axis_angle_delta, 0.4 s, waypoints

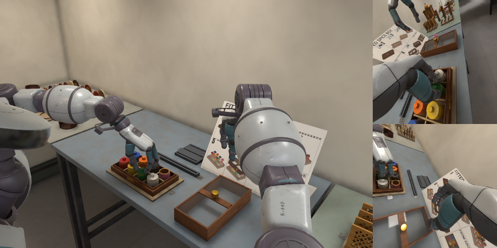R 803 47 1014, 0 0 -100, 45 89 1, 52, tips 21 22 154, 34 94 155, 9 94 155. L 583 291 876, 0 0 -100, -74 67 0, 23, tips 22 -36 153, 30 -79 154, 6 -80 155. Base. Camera 238 -608 1511, 47 77 -43, 86 -51 1

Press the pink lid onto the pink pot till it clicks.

right position: 0.4 -1.1 0.0; gripper: 3.8; thumb: 0.0 1.0 0.0; index: 0.0 -0.7 0.0; middle: 0.0 -0.8 0.0
left position: 0.0 0.0 1.3; rotation: -0.33 0.13 0.93 0.5; gripper: 2.4; thumb: 0.0 0.1 0.0; index: 0.0 -0.2 0.1; middle: 0.0 0.0 0.0
base: 0.0 0.0 0.0
